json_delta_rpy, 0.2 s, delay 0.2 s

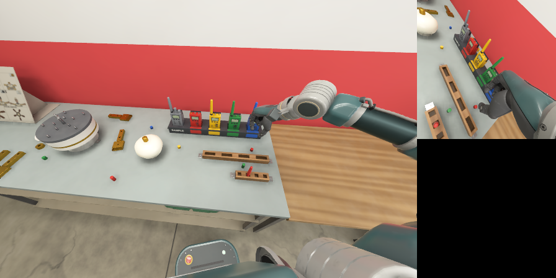R 462 -257 985, -2 5 -100, 95 31 0, 15, tips 15 26 124, 16 68 125, 6 44 74, -10 40 66, -22 40 59. Base. Head -9 50. Camera 128 -17 1378, 63 -10 -77, -16 -99 0

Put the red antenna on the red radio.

{"arm": {"position": {"x": -17.1, "y": 6.5, "z": -8.8}, "rotation": {"roll": -0.4, "pitch": -0.2, "yaw": 15.4}}}
